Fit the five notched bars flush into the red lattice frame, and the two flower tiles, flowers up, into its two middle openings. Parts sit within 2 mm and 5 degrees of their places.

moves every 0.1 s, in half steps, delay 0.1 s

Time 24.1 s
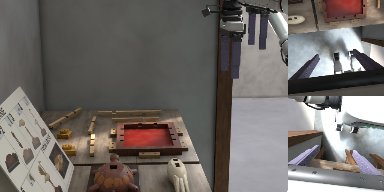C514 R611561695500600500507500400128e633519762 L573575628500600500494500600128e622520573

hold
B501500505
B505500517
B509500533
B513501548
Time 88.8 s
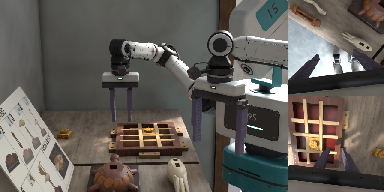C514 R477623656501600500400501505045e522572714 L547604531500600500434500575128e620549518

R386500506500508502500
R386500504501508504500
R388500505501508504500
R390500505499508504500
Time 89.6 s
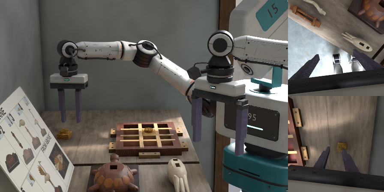C514 R432624658501600500401501517045e501566684 L547604531500600500434500575128e620549518

R484512500499502502500
R494504499
R498500500500500502500
hold
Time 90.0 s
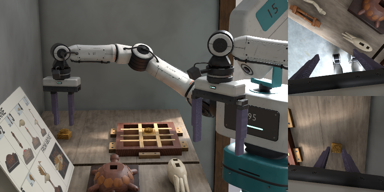C514 R427627659501600500402501518045e498568681 L547604531500600500434500575128e620549518

hold
R499506502
R499514504
R499528504
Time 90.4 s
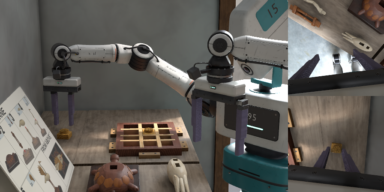C514 R427627659500600500402500518045e498568681 L547604531500600500434500575128e620549518

R499536504
R500532502
R500520500
R500508500
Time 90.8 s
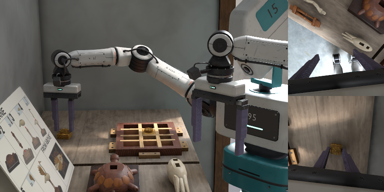C514 R427634659500600500402500518045e498570683 L547604531500600500434500575128e620549518

hold
hold
R500500500500500500460
R500500500500500500460
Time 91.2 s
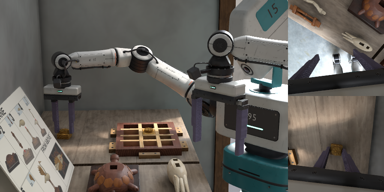C514 R427635660500600500402500518045e498570684 L547604531500600500434500575128e620549518

R500500500500500500460
R500500500500500500466
hold
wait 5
R500488500
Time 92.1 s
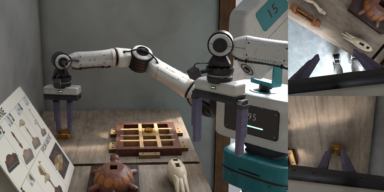C514 R427635660500600500402500518032e498570684 L547604531500600500434500575128e620549518

R502472500
R511450495
R527436492500498498500
R556444485501496498500
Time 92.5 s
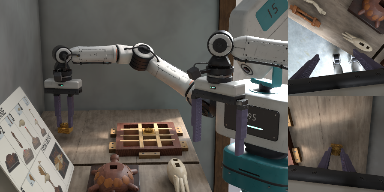C514 R428627659500600500402500518032e499568683 L547604531500600500434500575128e620549518

R581466479501494498500
R597484477501492496500
R603496474501492496500
R605502474503492495500
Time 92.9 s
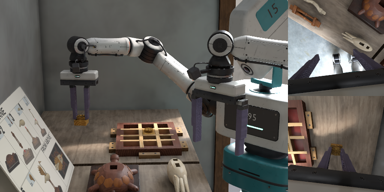C514 R443620655500600501401500513032e507563692 L547604531500600500434500575128e620549518

R607502473503492493500
R607500473501492494500
R605500474501492496500
R604500472503492495500
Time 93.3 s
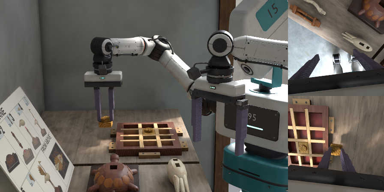C514 R469620649502600503400502506032e515563702 L547604531500600500434500575128e620550518

R604502472503494493500
R605502474501492494500
R603504474501492496500
R591512475501494496500
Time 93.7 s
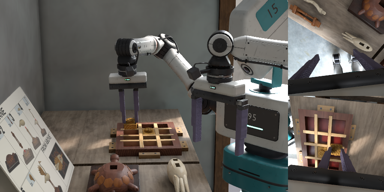C514 R491620643504600505400504500032e521562706 L547604531500600500434500575128e620549518

R575520478501494496500
R548526487
R525526492
R509516496
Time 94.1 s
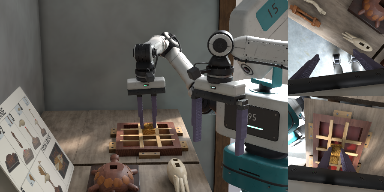C514 R505625640505600507400505497032e523560707 L547604531500600500434500575128e620549518

R502504500500500498500
hold
hold
R500508500
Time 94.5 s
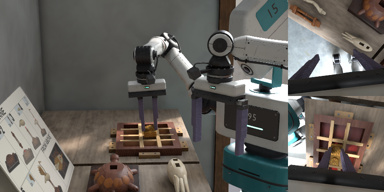C514 R506626640506600506400506497032e523561707 L547604531500600500434500575128e620549518

R500514498502500501500
R500512498
R500506498
R498504499
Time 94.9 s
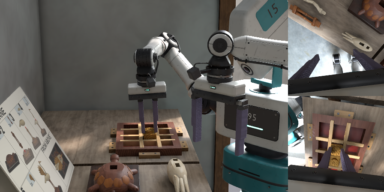C514 R506628639505600507400506497032e522561707 L547604531500600500434500575128e620549518

R495502495
R495500495
R497500497
R498504499497500503500
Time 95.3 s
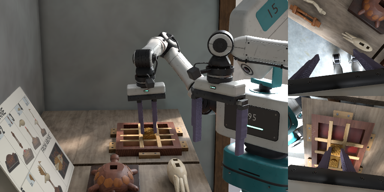C514 R505629639506600508400506497032e522560706 L547604531500600500434500575128e620549518

R498510500493500506500
R499516502492498508500
R500518502492498508500
R500518500
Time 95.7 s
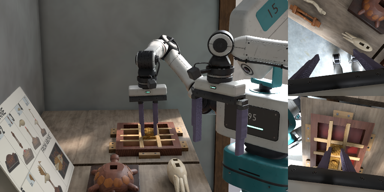C514 R505631639502600503400502497032e522564709 L547604531500600500434500575128e620549518

R500516500497500503500
hold
R500504500
hold
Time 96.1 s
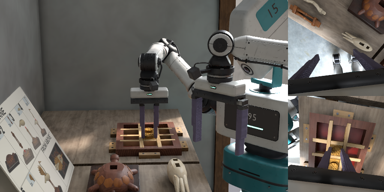C514 R505633639500600500400500497032e522567712 L547604531500600500434500575128e620549518

hold
R500504500500500500524
hold
hold
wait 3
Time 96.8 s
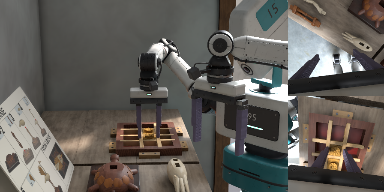C514 R505633639500600500400500497057e522567712 L547604531500600500434500575128e620549518

R502498500
R502490501
R500470502
R498448500
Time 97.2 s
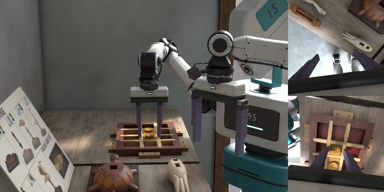C514 R505632639500600500400500497056e523567712 L547604531500600500434500575128e620550518

R500430498
R500418500
R500416500
R500424500
